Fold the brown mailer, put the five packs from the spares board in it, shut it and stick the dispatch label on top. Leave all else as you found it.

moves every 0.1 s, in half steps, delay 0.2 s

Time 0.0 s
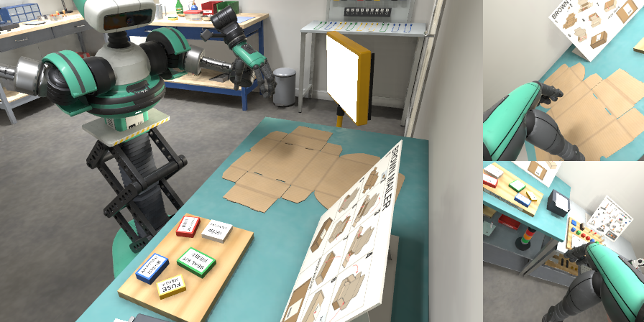C532 R346599383501600501578500437096t515488623i521606624m504606625r487607622l472604602e297546474 L503587498500600501422499562096t515512623i521394624m504394625r487393622l472396602e496596574

hold
B502504502
B508515508
B515530515
B522542521
B525550525
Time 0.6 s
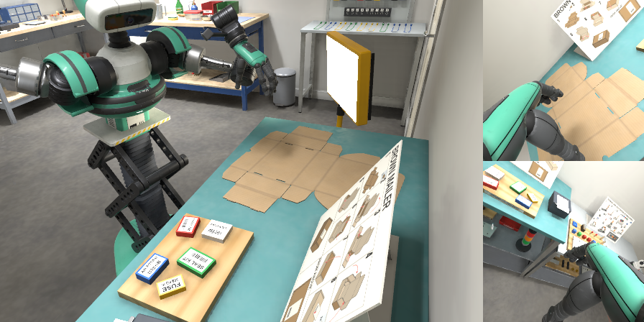C532 R353600384502600501579499439096t515488623i521606624m504606625r487607622l472604602e304546475 L507586502501600501420500560096t515512623i521394624m504394625r487393622l472396602e501596579

B526553526
B524549525
B521540520
B514527514
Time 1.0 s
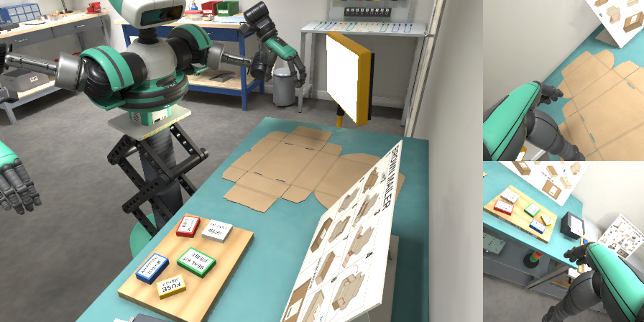C532 R388598393500600501583500445096t515488623i521606624m504606625r487607622l472604602e330546480 L534587522500600501416499555096t515512623i521394624m504394625r487393622l472396602e519596597

hold
hold
hold
hold
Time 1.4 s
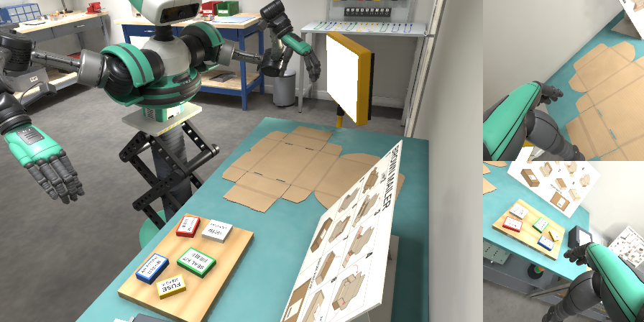C532 R398599396500600501585500447096t515488623i521606624m504606625r487607622l472604602e339546481 L540587529500600501415499553096t515512623i521394624m504394625r487393622l472396602e525596604

hold
hold
hold
hold
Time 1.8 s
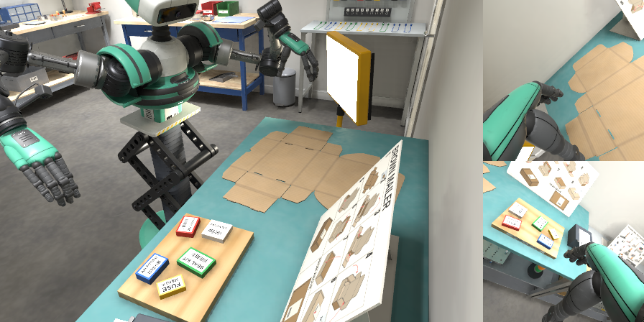C532 R398599396500600501585500447096t515488623i521606624m504606625r487607622l472604602e339546481 L541587529500600501415499553096t515512623i521394624m504394625r487393622l472396602e525596603

L496498498
R500506500e510488502 L500506500
R504520502e528476505 L504524500e507518503
R506538500e545476506 L504544500501500503500e513534505
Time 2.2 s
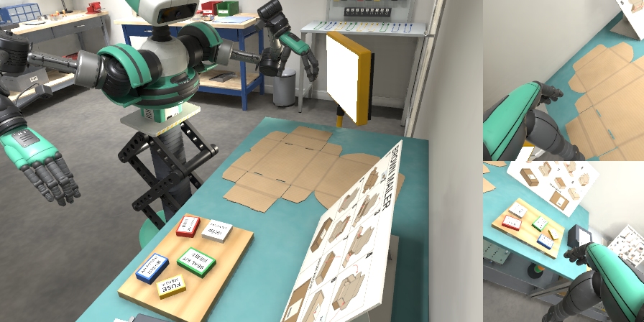C532 R397599396501600501585500447096t515488623i521606624m504606625r487607622l472604602e339545482 L540587528500600501415500553096t515512623i521394624m504394625r487393622l472396602e525596603

R504550500e552488507 L503554499e517542507
R503550499500498500500e550498506 L501550498e517540505
R498538499e549502508 L498536499e518534503
R497520501e543494507 L495516502499500497500e515518500
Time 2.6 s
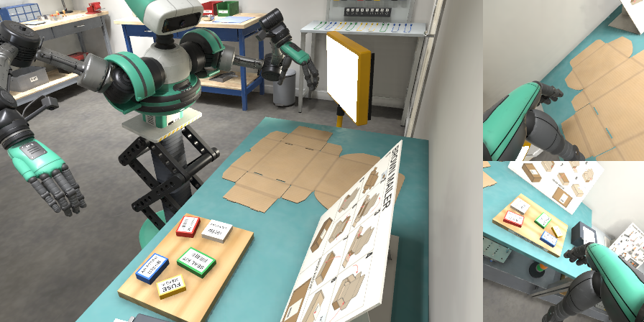C532 R398609396500600501585501447096t515488623i521606624m504606625r487607622l472604602e349542483 L541597528499600502415498553096t515512623i521394624m504394625r487393622l472396602e528604605

R497502503e530488506 L496500505
Re512488503
hold
L498502499
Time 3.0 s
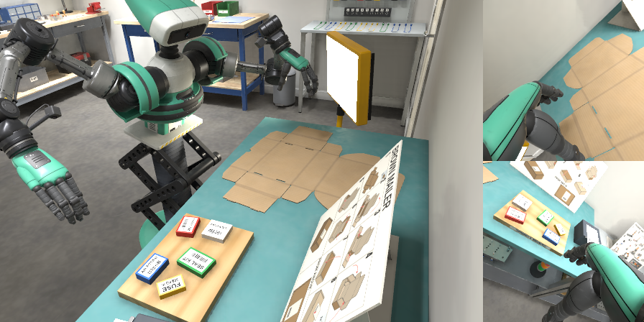C532 R398610396500600501585500447096t515488623i521606624m504606625r487607622l472604602e355541484 L540599529500600501415500553096t515512623i521394624m504394625r487393622l472396602e530606605

hold
hold
Li499500500m500507500r500502500
Li497500500m500533494r500520501l501508504
